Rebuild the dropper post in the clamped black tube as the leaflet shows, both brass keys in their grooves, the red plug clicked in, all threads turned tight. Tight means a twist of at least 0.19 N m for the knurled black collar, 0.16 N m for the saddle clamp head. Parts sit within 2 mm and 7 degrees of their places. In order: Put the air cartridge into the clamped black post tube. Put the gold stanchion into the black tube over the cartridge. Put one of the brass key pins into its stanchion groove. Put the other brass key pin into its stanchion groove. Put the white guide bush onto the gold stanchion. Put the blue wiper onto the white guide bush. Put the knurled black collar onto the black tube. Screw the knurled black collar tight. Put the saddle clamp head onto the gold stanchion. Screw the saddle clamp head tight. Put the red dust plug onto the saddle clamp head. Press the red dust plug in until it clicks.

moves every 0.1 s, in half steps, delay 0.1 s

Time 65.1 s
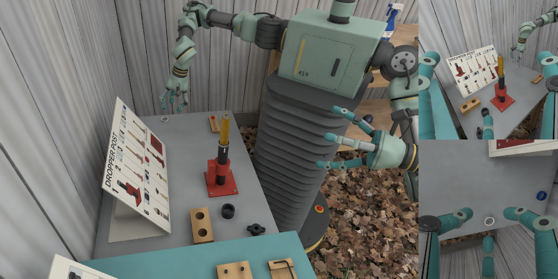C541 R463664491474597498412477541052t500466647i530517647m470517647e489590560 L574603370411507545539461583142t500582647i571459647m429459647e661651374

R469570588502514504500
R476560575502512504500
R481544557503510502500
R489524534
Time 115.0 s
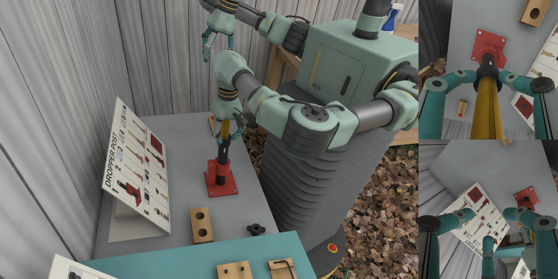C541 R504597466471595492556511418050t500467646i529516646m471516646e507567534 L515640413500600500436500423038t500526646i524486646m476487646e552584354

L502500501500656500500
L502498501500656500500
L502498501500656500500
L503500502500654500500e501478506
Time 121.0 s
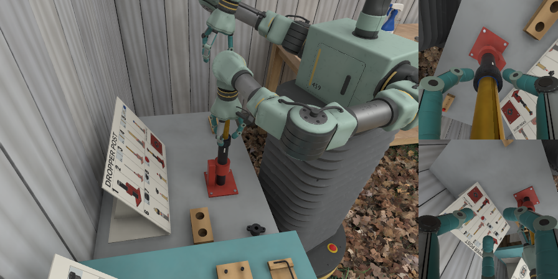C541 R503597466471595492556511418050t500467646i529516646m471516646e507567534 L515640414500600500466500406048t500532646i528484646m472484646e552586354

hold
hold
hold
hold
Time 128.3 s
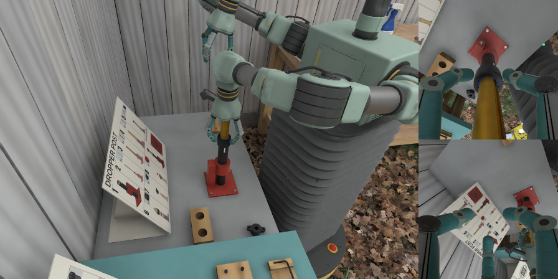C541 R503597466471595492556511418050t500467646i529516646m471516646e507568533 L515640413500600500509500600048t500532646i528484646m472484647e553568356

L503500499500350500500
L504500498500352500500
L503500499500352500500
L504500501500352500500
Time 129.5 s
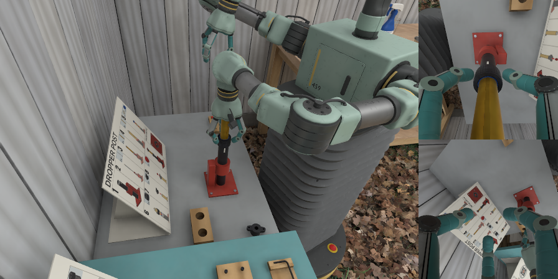C541 R503597466471595492556511418050t500467646i529516646m471516646e507568533 L515640413500600500428500431048t500532646i528484646m472484647e552581353

L503500499500384500500
L504500501500418500500
L503498499500452500500
hold
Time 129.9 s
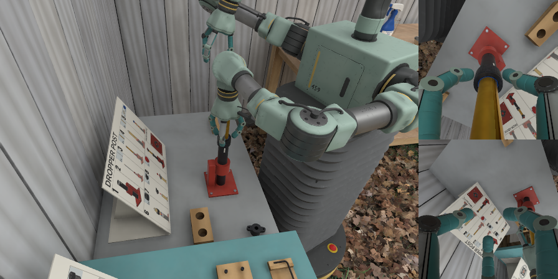C541 R503597466471595492556511418050t500467646i529516646m471516646e507568533 L515640413500600500481500402048t500532646i528484646m472484647e552587354

hold
hold
hold
Lt500496500i497502500m504502500
Li496502500
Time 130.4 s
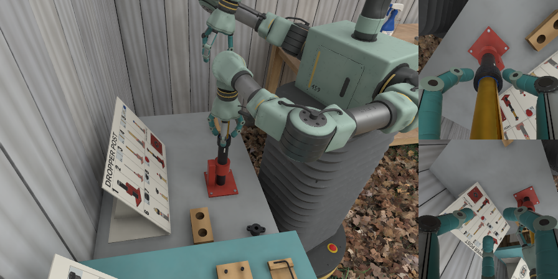C541 R503597466471595492556511418050t500467646i529516646m471516646e507568533 L515640413501600500486500401048t500532646i528484646m472484647e552587354

Lt500496500m504502500
Li496502500m504503500
Li497501499m503502499
Lt500493497i491505496m509505496
Lt500488496i485508494m515509493
Lt500487495i484509493m517509492
L504498498500504500500m516509493
L504500498500524500500
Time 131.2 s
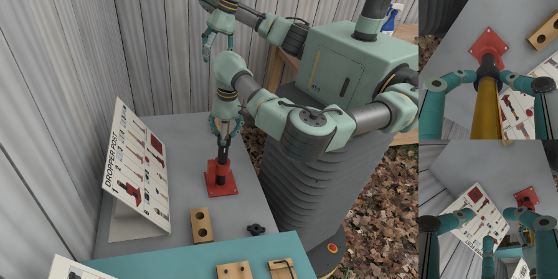C541 R503597466471595492556511418050t500467646i529516646m471516646e507568533 L515640414501600500486500401038t500527646i524486646m476486646e552587354

L504500498500550500500
L503502499500586500500
L503502499500616500500
L503502499500636500500
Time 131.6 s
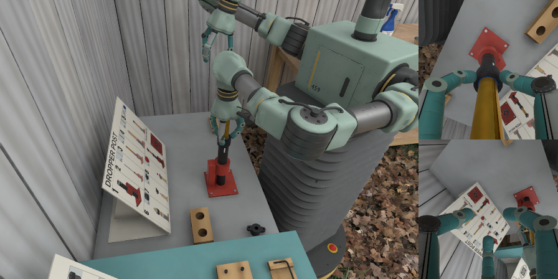C541 R503597467471595492556511418050t500467646i529516646m471516646e507568533 L515640413501600500466500406038t500527646i523486646m476487646e552585354

L504500498500646500500
L504502498500648500500i486510494m517508493
L504500498500648500500
L504502498500648500500e502476504
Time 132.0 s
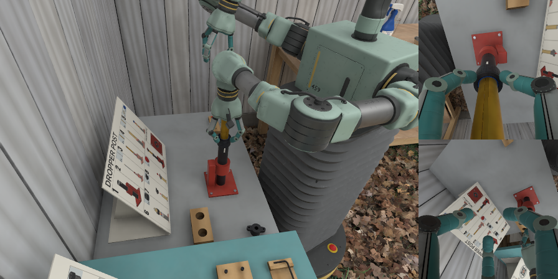C541 R503597466471595492556511418050t500467646i529516646m471516646e507568533 L515640413500600500411500455038t500527646i523486646m476487646e552579354

L504500498500650500500
L504502498500650500500
L504500498500650500500
L503502499500650500500
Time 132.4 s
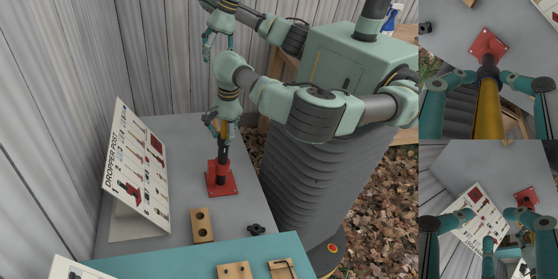C541 R503597466471595492556511418050t500467646i529516646m471516646e507568533 L515640414500600500406500533038t500527646i523486646m476487646e553575354

L503500499500650500500
L503502499501648498500
L501500498501648498500
L501502498500648500500
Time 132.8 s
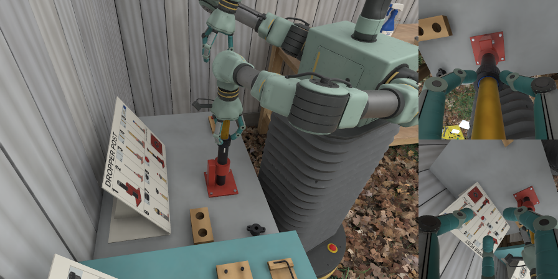C541 R504597466471595492556511418050t500467646i529516646m471516646e507568533 L515640414500600500459500591038t500527646i524486646m477487646e553570355

L503500499500650500500e501490503
L503500499502650501500
L503500499500650500500
L503502499500650500500
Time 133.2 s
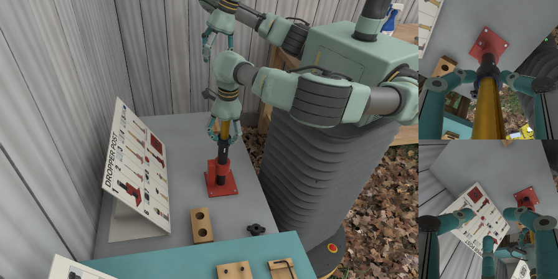C541 R504597466471595492556511418050t500467646i529516646m471516646e507568533 L515640413500600500537500593038t500527646i524486646m477487646e554568356

L503500499500650500500
L503500499500650500500
L503500499500646500500
L503500499500628500500
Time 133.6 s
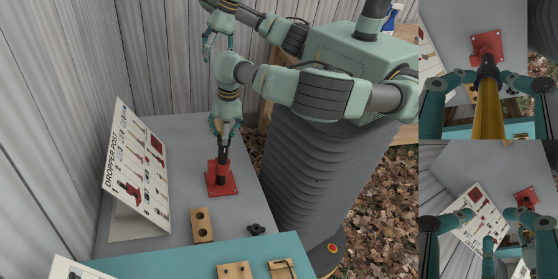C541 R503597466471595492556511418050t500467646i529516646m471516646e507568533 L515640413500600500589500546038t500527646i524486646m477487646e554565357

L503500499500602500500
L503500499500566500500i486511493m516507493
hold
hold
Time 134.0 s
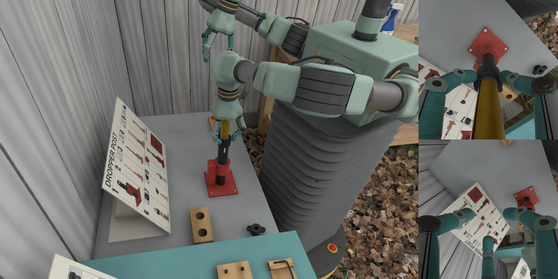C541 R503597466471595492556511418050t500467646i529516646m471516646e507568533 L515640413500600500597500477038t500527646i524487646m477487646e554563358

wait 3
Lt500494498i492505497m508504497
Lt500499500i499500500m501500500
Lt500502500i501499500m499499500
Lt500503500i502499500m498499500
Lm498499500
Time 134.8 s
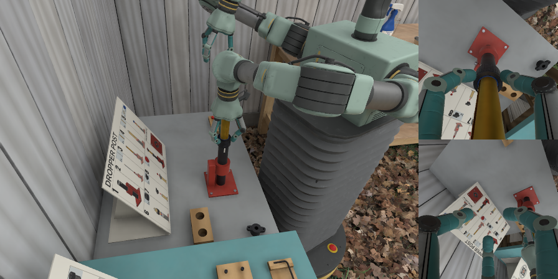C541 R504597466471595492556511418050t500467646i529516646m471516646e507568533 L515640413500600500596500472041t500529646i525486646m476485646e554563358

Li501500500
Li501500500
Lm499499500
L503500499500488500500t500501500i501499500m498499500
L503500499500466500500
L503500499500432500500t500501500i501499500
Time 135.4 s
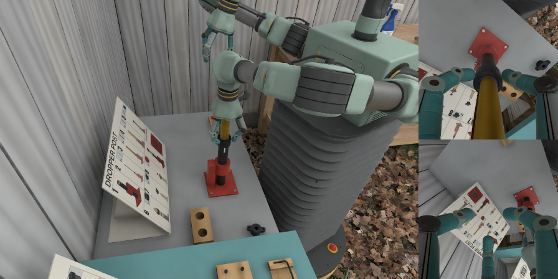C541 R503597466471595492556511418050t500467646i529516646m471516646e507568533 L515640413500600500596500472045t500531646i527485646m474484646e554563358

L503500499500398500500
L503500499500372500500e496522495
L503500499500358500500t500501500
L503500499500354500500
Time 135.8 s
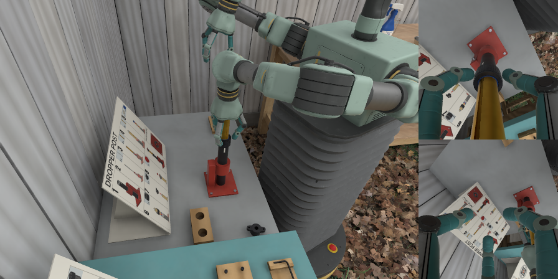C541 R503597466471595492556511418050t500467646i529516646m471516646e507568533 L515640413500600500598500517048t500532646i528484646m472484646e554564357

L503500499500352500500
L503500499499352502500
L503500499499350502500
L503500499499350502500
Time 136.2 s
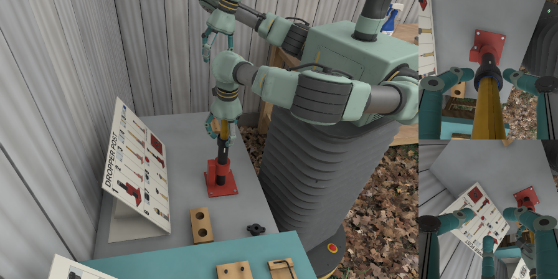C541 R503597466471595492556511418050t500467646i529516646m471516646e507568533 L515640413501600500565500576049t500533646i528484646m472483646e554567356

L503500499502350501500
L503500499502350501500e496532492
L503500499500352500500
L503500499500352500500
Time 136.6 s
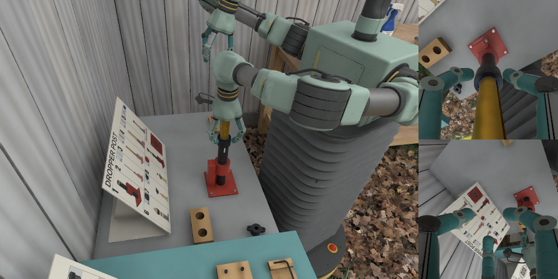C541 R503597466471595492556511418050t500467646i529516646m471516646e507568533 L515640413500600500479500598049t500533646i528484646m472483646e553570355

L503500499500352500500
L503500499499350502500
L503500499500350500500
L503498499500350500500
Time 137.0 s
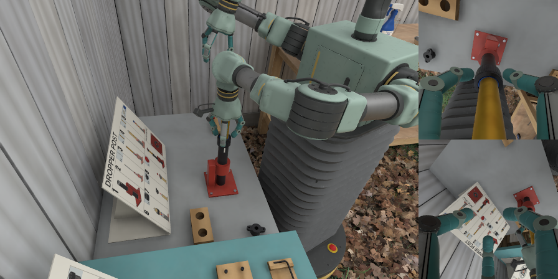C541 R503597466471595492556511418050t500467646i529516646m471516646e507568533 L515640413500600500421500561049t500533646i528484646m472483646e553574354

L503500499500350500500
L503498499500350500500e494536501
L503500499499352502500
L503498499500352500500
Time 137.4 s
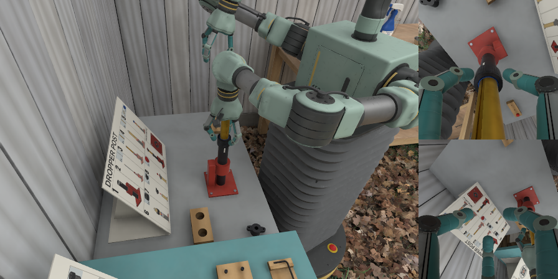C541 R503597466471595492556511418050t500467646i529516646m471516646e507568533 L515640413500600500401500485049t500533646i528484646m472483646e553578354

L503498499500352500500
L503498499500362500500
L503498499500382500500
L503500499500416500500
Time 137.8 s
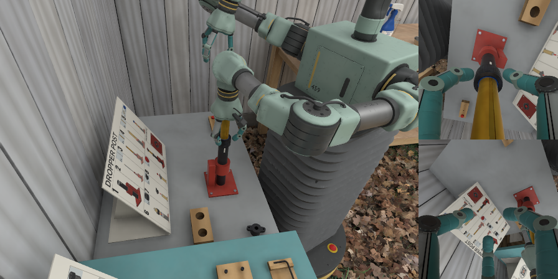C541 R503597466471595492556511418050t500467646i529516646m471516646e507568533 L515640413500600500450500413049t500533646i528484646m472484646e552583353

L503498499500452500500
hold
hold
hold
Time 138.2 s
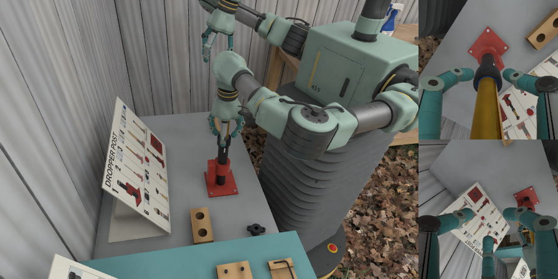C541 R503597466471595492556511418050t500467646i529516646m471516646e507568533 L515640413500600500485500401049t500533646i528484646m472484646e552585354

hold
Lt500496500i496502500m504503500
hold
Lt500496500i496502500m504503500
Lt500496500i496502500m500501500
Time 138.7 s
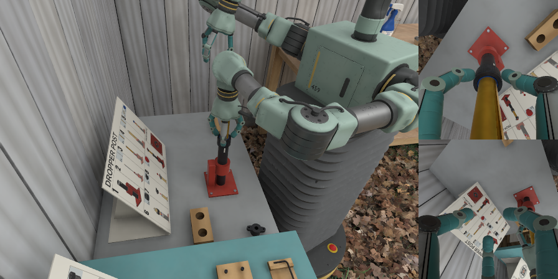C541 R503597466471595492556511418050t500467646i529516646m471516646e507568533 L515640413500600500486500401043t500530646i526486646m475485647e552585354

Lt500496500i500499500
Lt500498500i496502499m504502499
L503500499t500494498i490505496m512506496
Lt500489496i484509493m518510493
L503500499500512500500t500488495i483510492m518510492
L503502499500534500500
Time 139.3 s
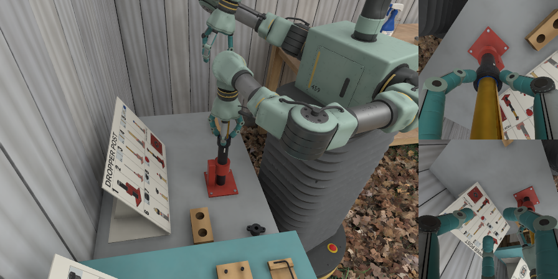C541 R503597466471595492556511418050t500467646i529516646m471516646e507568533 L515640413500600500486500401039t500527646i524486646m476486647e552585354

L504502498500568500500i484509493e500496500
L503502499500602500500
L503502499500628500500
L503502499500642500500
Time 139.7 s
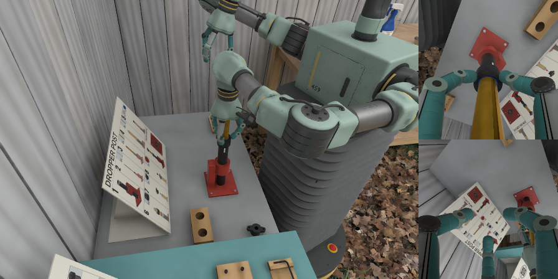C541 R504597466471595492556511418050t500467646i529516646m471516646e507568533 L515640413500600500459500409038t500527646i524486646m476487646e552584354

L504502498500648500500
L504502498500648500500
L504502498500648500500
L504502498500648500500
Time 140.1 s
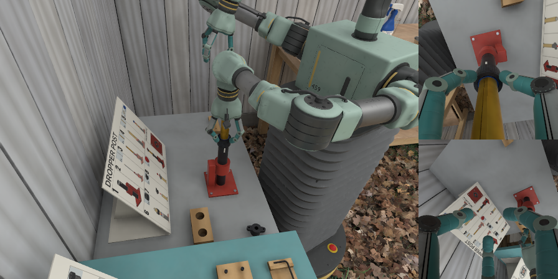C541 R504597466471595492556511418050t500467646i529516646m471516646e507568533 L515640413500600500407500464038t500527646i524487646m476487646e552579354

L503502499500650500500
L503502499500650500500
L503502499500650500500e502484504
L504502498500650500500i485509494m517508493
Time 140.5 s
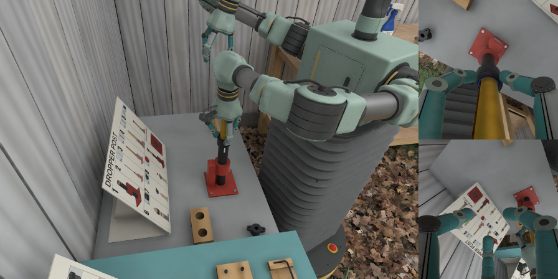C541 R503597466471595492556511418050t500467646i529516646m471516646e507568533 L515640414500600500406500533038t500527646i524487646m476487646e553573355

L504502498500650500500
L504502498500650500500
L504500498500650500500
L504502498500650500500
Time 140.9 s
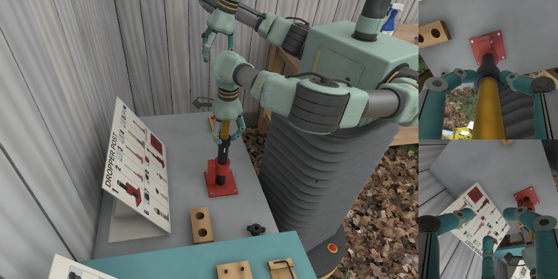C541 R503597466471595492556511418050t500467646i529516646m471516646e507568533 L515640414500600500459500591038t500527646i524487646m476487646e553570355

L503502499500648500500
L503502499500648500500
L503502499500648500500
L504500498500650500500
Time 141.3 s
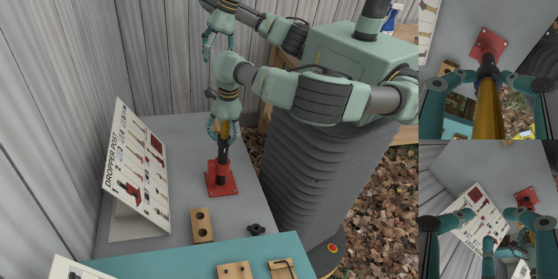C541 R503597466471595492556511418050t500467646i529516646m471516646e507568533 L515640414500600500537500593038t500527646i524487646m477487646e554567356

L503500499500650500500
L503500499500650500500
L503502499500638500500
L504502498500618500500
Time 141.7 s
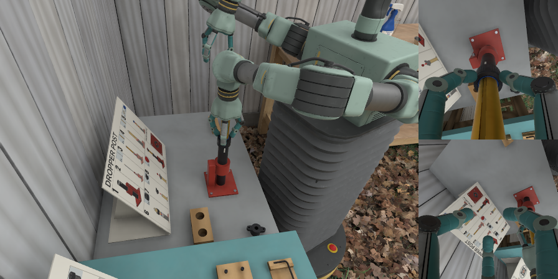C541 R503597466471595492556511418050t500467646i529516646m471516646e507568533 L515640414500600500593500538038t500527646i524487646m477487646e554564357

L503500499500584500500
L503500499500550500500
hold
hold
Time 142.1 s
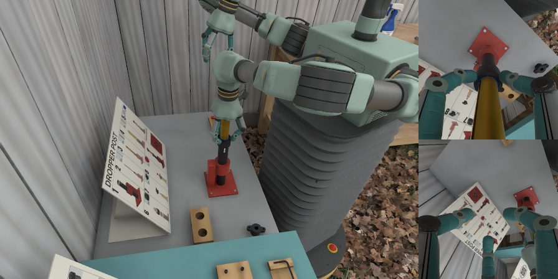C541 R503597466471595492556511418050t500467646i529516646m471516646e507568533 L515640413500600500597500475038t500527646i524487646m476487646e554563358

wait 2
Lt500491497i489507496m513506495
Lt500497499i496503499m505502499
Lt500501500i501500500m499500500
Lt500502500i502499500m498499500
Lt500503500i503498500m498498500
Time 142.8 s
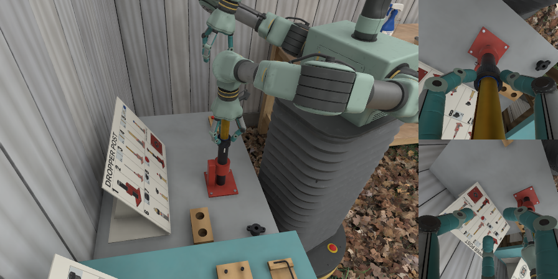C541 R503597466471595492556511418050t500467646i529516646m471516646e507568533 L515640414500600500596500472040t500528646i525486647m475486647e554562358

Lm498498500
hold
Lt500501500m498499500
L504502498500496500500t500501500
L504500498500478500500t500501500e497514498
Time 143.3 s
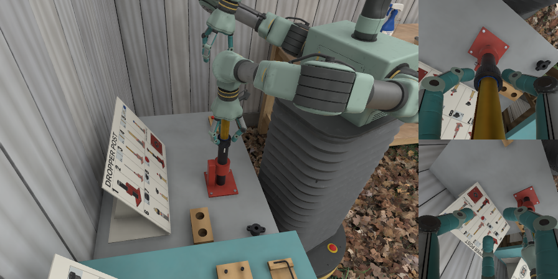C541 R503597466471595492556511418050t500467646i529516646m471516646e507568533 L515640414500600500596500472047t500531646i528485647m472484647e554562358

L504500498500452500500
L503500499500414500500
L503500499500384500500
L503500499500364500500i501499500
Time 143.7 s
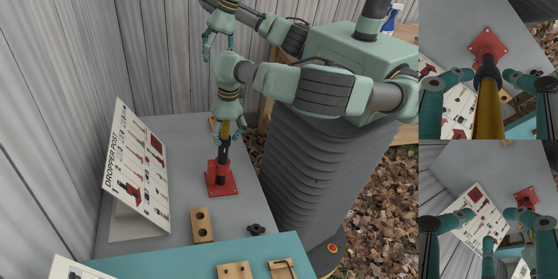C541 R503597466471595492556511418050t500467646i529516646m471516646e507568533 L515640413500600500600500492048t500532646i528485647m472484647e554564357

L503500499500356500500
L501500498500352500500
L503500499500352500500
L503500499500352500500
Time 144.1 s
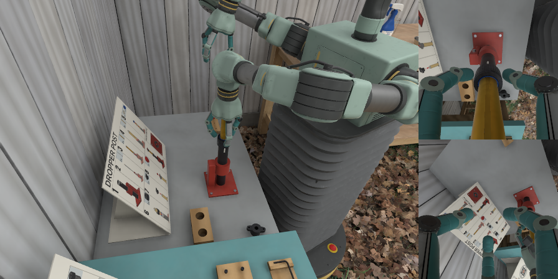C541 R503597466471595492556511418050t500467646i529516646m471516646e507568533 L515640413501600500572500569049t500532646i528484647m472484647e554565357

L503500499499352502500e495524497
L504500498499352502500
L504500498499352502500
L504500498500352500500
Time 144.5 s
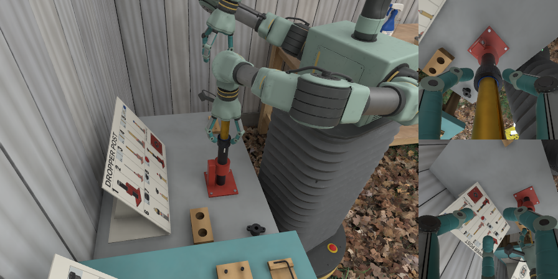C541 R503597466471595492556511418050t500467646i529516646m471516646e507568533 L515640414500600500500500600049t500532646i529484647m472484647e553568356

L503500499500350500500
L503500499500350500500
L501500498500350500500
L504500498500352500500e495532497
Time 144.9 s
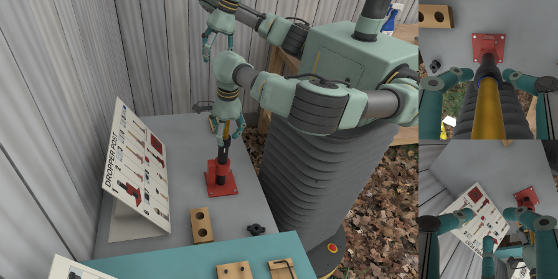C541 R503597466471595492556511418050t500467646i529516646m471516646e507568533 L515640414501600500428501569049t500532646i529484647m472484647e553571355

L502500497499352502500
L504500498499352502500
L503498499499352502500
L503498499500352500500
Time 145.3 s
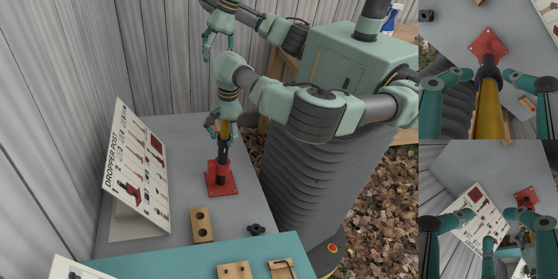C541 R503597466471595492556511418050t500467646i529516646m471516646e507568533 L515640413500600500400500496049t500532646i529484647m472484647e553575354

L503498499500352500500e494538501
L503500499500350500500
L503500499500352500500
L503500499500352500500
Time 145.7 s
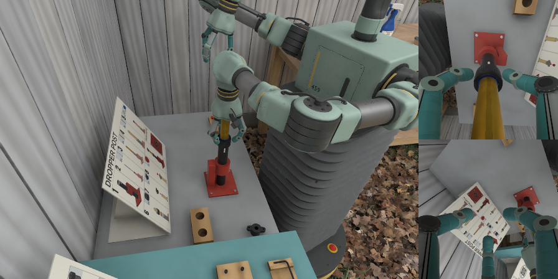C541 R503597466471595492556511418050t500467646i529516646m471516646e507568533 L515640413500600500427500432049t500532646i529484647m472484647e552580354

L503498499500356500500
L503500499500374500500
L503498499500400500500
L503498499500436500500
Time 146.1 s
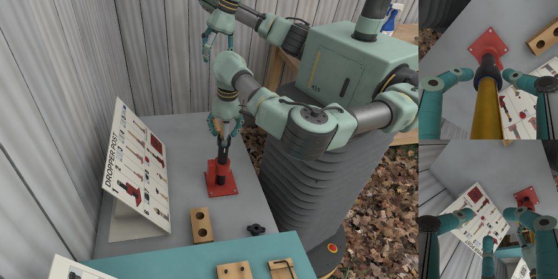C541 R503597466471595492556511418050t500467646i529516646m471516646e507568533 L515640413500600500503500400049t500532646i529484647m472484647e552586354

L503498499
hold
hold
hold
